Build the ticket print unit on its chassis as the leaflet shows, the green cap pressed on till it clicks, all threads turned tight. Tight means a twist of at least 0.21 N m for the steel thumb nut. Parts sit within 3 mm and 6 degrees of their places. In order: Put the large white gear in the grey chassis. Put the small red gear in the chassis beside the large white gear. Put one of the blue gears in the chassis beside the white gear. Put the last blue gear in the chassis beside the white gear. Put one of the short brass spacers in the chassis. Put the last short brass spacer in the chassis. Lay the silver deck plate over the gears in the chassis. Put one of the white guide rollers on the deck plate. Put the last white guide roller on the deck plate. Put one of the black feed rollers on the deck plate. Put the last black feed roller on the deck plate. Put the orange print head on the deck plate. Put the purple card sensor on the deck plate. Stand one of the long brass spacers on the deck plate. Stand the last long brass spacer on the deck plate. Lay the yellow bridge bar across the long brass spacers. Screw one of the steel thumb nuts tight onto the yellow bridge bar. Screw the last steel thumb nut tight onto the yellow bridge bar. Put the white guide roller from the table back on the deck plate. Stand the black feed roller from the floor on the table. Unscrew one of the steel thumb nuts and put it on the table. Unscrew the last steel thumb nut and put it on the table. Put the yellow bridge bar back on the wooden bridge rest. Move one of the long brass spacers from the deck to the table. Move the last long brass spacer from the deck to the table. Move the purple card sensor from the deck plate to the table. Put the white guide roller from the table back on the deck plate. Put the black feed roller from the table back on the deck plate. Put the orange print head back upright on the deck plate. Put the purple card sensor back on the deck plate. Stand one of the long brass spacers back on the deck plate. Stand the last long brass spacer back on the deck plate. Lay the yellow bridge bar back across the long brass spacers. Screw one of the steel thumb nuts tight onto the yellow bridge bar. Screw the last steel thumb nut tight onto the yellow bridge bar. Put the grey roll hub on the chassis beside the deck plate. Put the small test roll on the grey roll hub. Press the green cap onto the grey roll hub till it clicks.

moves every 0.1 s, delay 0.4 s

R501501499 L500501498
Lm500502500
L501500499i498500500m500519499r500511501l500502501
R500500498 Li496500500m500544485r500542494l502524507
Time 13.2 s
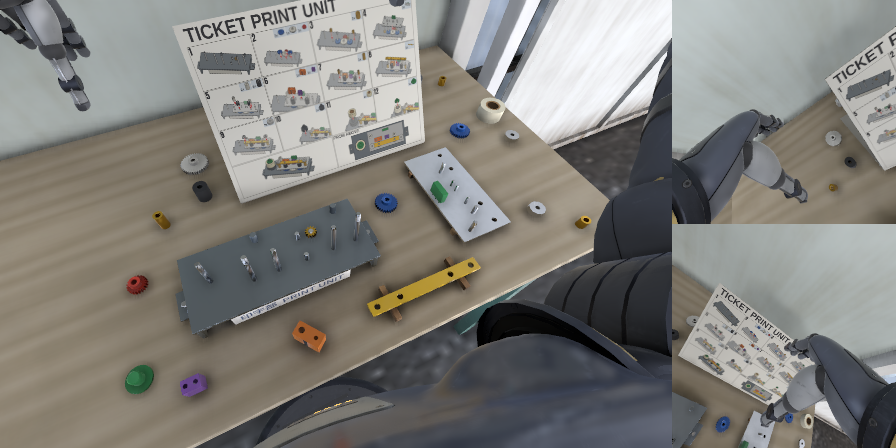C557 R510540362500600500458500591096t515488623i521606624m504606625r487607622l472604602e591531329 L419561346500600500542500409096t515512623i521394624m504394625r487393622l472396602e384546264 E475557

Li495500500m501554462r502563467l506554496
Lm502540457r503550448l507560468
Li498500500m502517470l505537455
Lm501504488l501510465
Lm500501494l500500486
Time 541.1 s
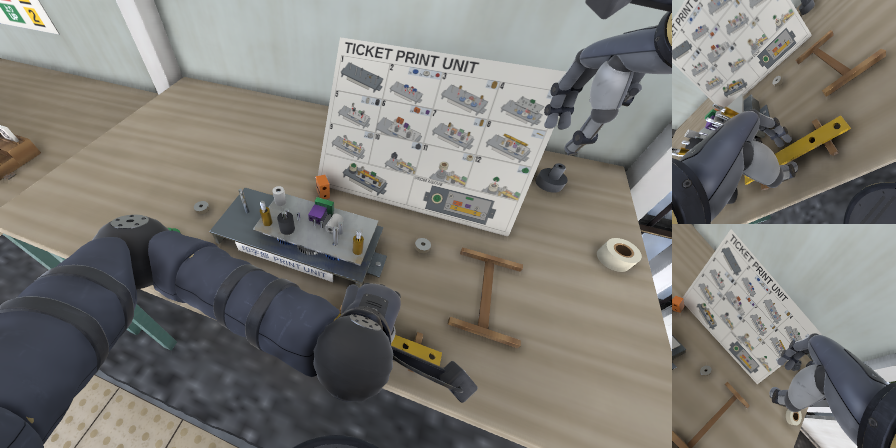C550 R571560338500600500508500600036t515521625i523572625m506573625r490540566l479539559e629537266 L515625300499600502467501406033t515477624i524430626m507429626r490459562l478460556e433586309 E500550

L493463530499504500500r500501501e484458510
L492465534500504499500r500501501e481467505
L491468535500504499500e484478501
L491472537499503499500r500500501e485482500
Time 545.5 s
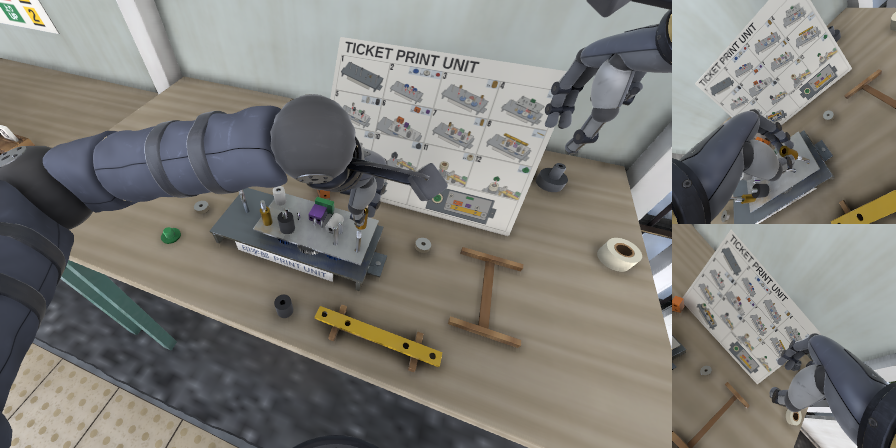C550 R571559338500600500508500600036t515521625i523572625m506573625r490540566l479539559e629537266 L510590332500600500458500409008t515465624i524443625m505440624r490458556l478458551e418562312 E500550

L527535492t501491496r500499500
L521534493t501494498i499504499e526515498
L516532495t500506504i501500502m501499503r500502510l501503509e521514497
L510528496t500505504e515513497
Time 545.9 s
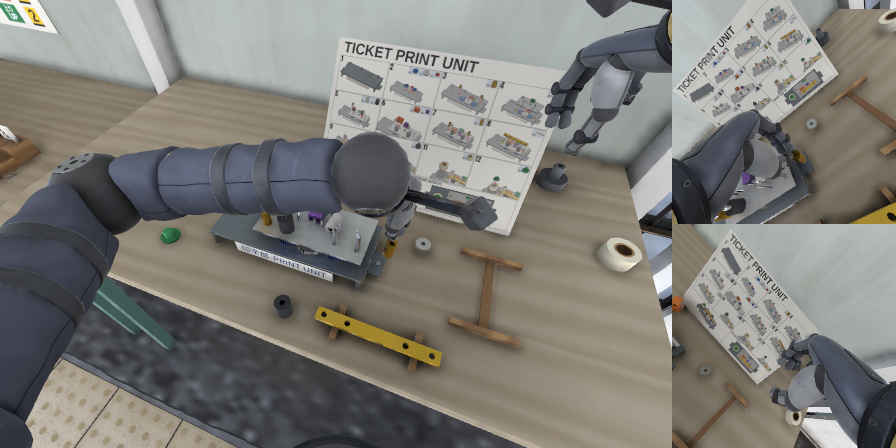C550 R571559338500600500508500600036t515521625i523572625m506573625r490540566l479539559e629537266 L522599329500600500458500409000t515459622i523447624m505443624r490458556l478458551e430566314 E500550

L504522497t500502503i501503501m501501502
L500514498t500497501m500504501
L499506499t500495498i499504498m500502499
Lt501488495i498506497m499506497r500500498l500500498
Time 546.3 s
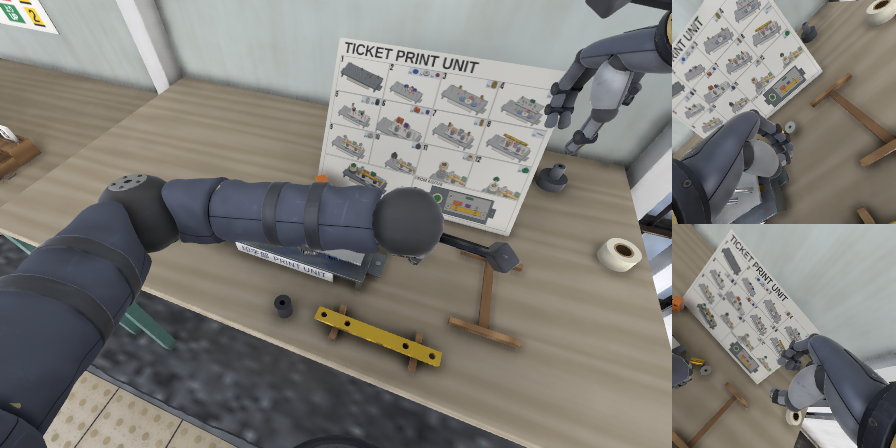C550 R571560338500600500508500600036t515521625i523572625m506573625r490540566l479539559e629537266 L533615327500600500458500409000t515458623i523447625m506446624r490459562l479460556e439573314 E500550

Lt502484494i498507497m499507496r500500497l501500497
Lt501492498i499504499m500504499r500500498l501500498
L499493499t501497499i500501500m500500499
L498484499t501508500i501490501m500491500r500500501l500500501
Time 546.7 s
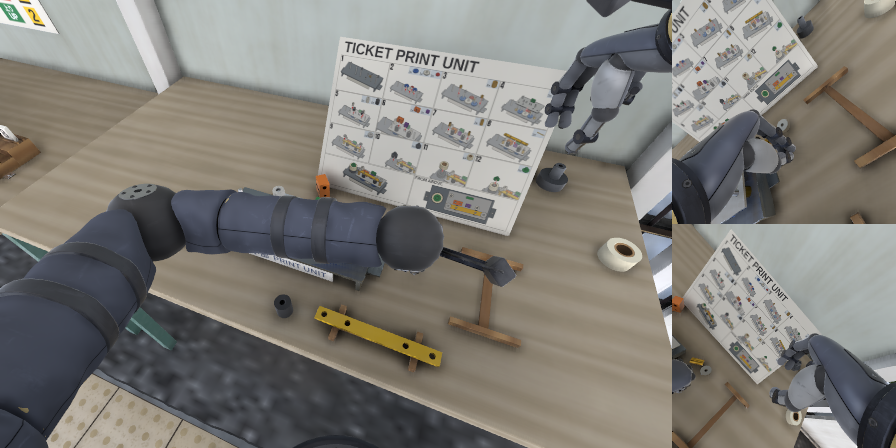C550 R571559338500600500508500600036t515521625i523572625m506573625r490540566l479539559e629537266 L534619327500600500458500409000t515458624i524450625m506448625r490459566l479461560e440576313 E500550

R499500498 L495471500500499500500t500517500i500486501m500486500r500500502l500500502
L490461501500498500500t500519501i500483501m500484501
L480458505500494500500i499488499r500500502
L469462509500490500500i500494499e489479504
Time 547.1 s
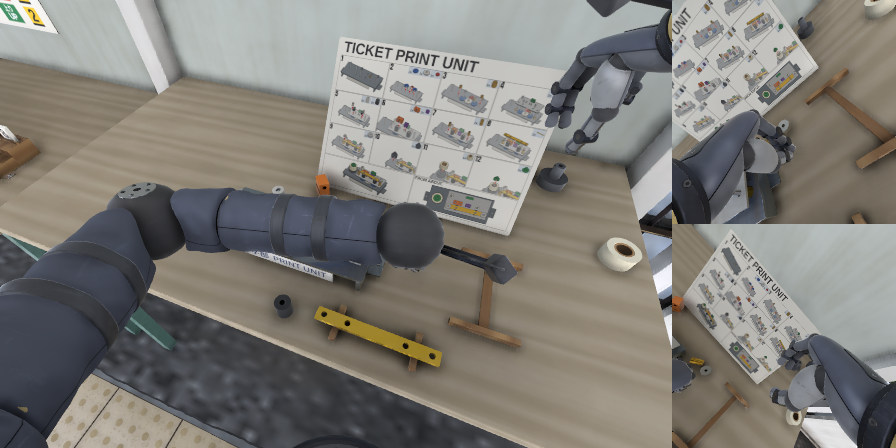C550 R571559338500600500508500600036t515521625i523572625m506573625r490540566l479539559e629537266 L533617327500600500458500409000t515457624i524449626m506448624r490459564l479461557e440576313 E500550

L459471512500487500500i500498499e480483502
L453479514500486500500e474483500
L450486515500485500500e471479498
L449488516500485500500e470480496
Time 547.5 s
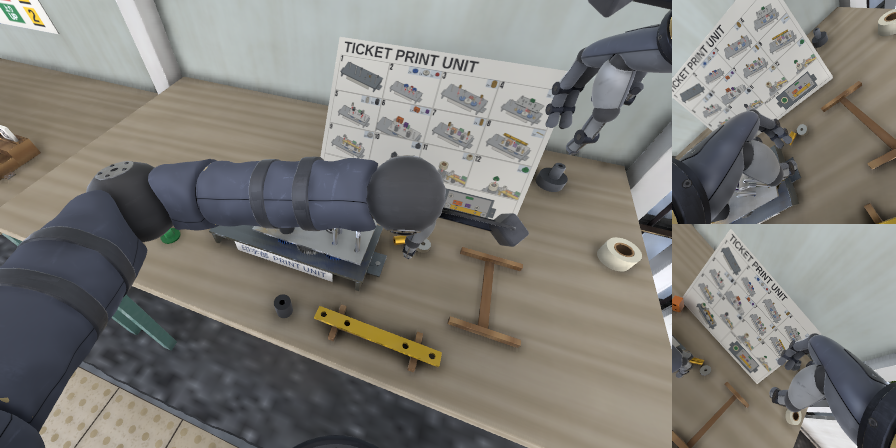C550 R571559338500600500508500600036t515521625i523572625m506573625r490540566l479539559e629537266 L528601329500600500464500407029t515475625i524431626m506431625r490460566l479461559e438569315 E500550

L449490515500485500500e472487494
L450490515500485500500
L450490516500485501500
L449491516500485501500
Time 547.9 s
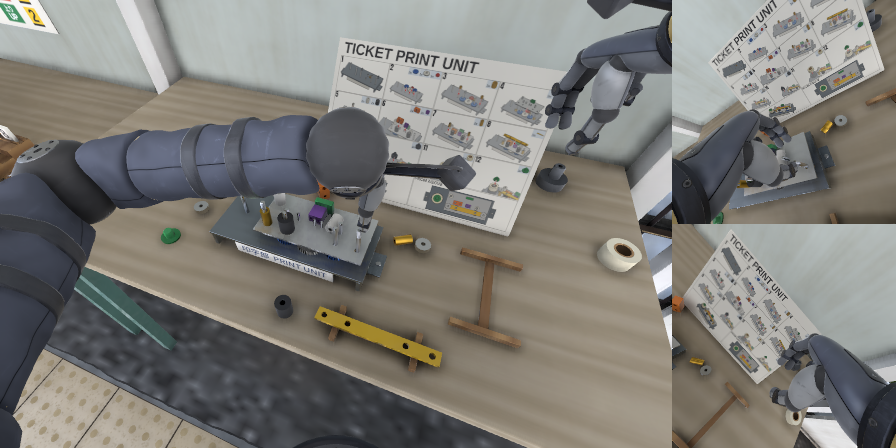C550 R571560338500600500508500600036t515521625i523572625m506573625r490540566l479539559e629537266 L508593335500600500484500401031t515477625i524430625m506430625r490460566l479461559e424562314 E500550

L450498515500486500500
L453507514500489500500
L462520511500493500500e481507488
L474531507
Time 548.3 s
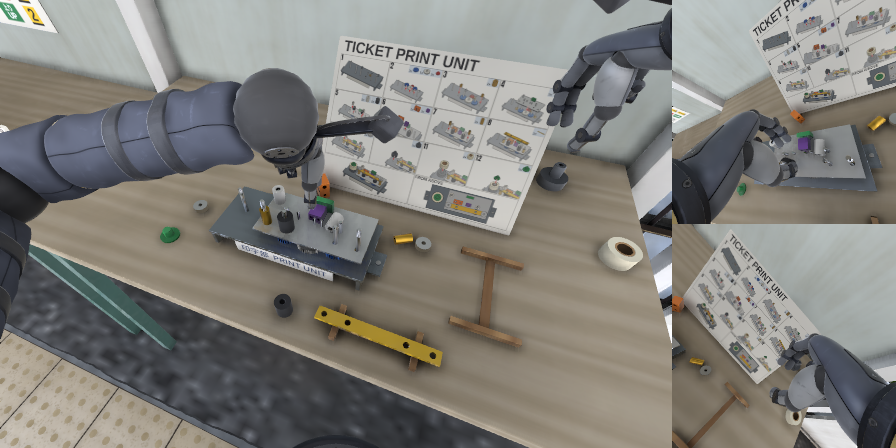C550 R571559338500600500508500600036t515521625i523572625m506573625r490540566l479539559e629536266 L487587342500600500507500400031t515477625i524430625m506430625r490460566l479461559e409557310 E500550

L487532503
L495525500
L499515499
hold
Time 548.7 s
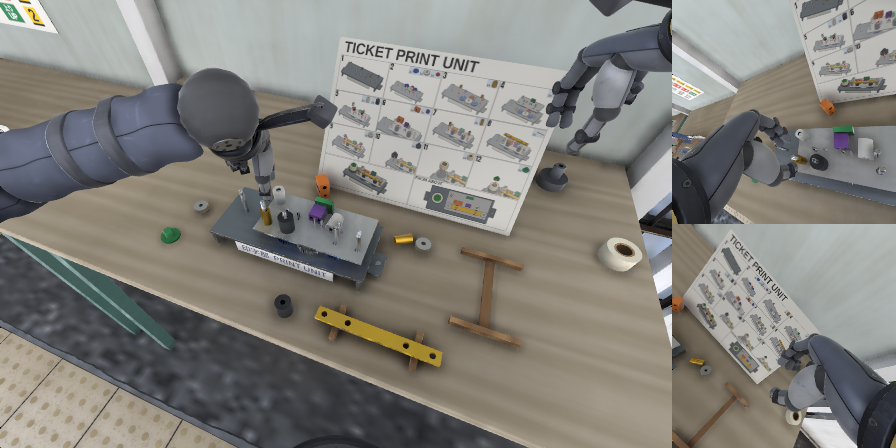C550 R571560338500600500508500600036t515521625i523572625m506573625r490540566l479539559e629537266 L469593348501600500521500402031t515477625i524430625m506430625r490460566l479461559e396560302 E500550

hold
hold
L498507498500499500500t500499500
L497514497
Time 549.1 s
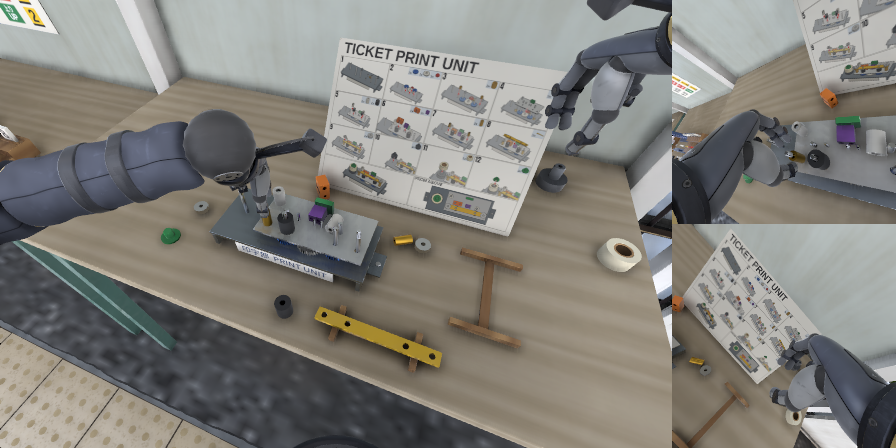C550 R571560338500600500508500600036t515521625i523572625m506573625r490540566l479539559e629537266 L467602349500600500520500402031t515477625i524430625m506430625r490460566l479461559e392565299 E500550

L498517497
L498515498
L499509499500500500500
hold
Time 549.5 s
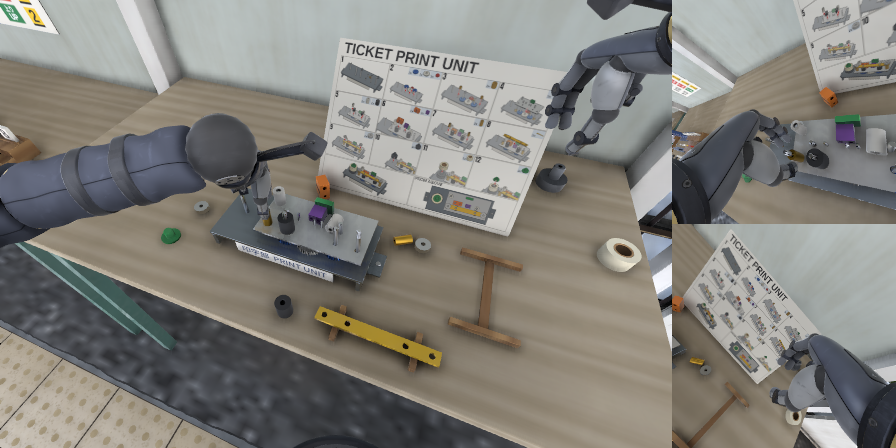C550 R571560338500600500508500600036t515521625i523572625m506573625r490540566l479539559e629537266 L467604349500600500521500402031t515476625i524430625m506430625r490460566l479461559e393565299 E500550

L499501499
hold
Lt500495500i500504500m500504500
Lt500494500i500505500m500505500
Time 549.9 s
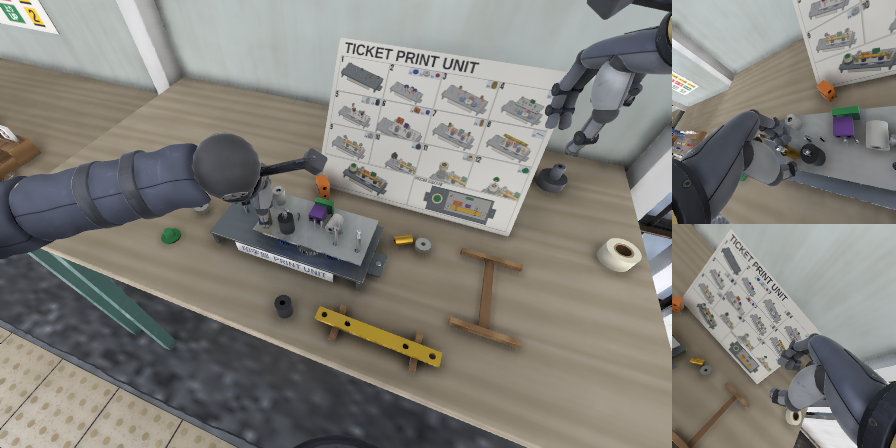C550 R571560338500600500508500600036t515521625i523572625m506573625r490540566l479539559e629537266 L467608348500600500521500402031t515476625i524430625m506430625r490460566l479461559e392568298 E500550

Lt500494500i500505500m500505500
Lt500495500i500505500m500505500
Lt500495500i500505500m500505500
Lt500495500i500505500m500505500
Lt500495500i500505500m500505500
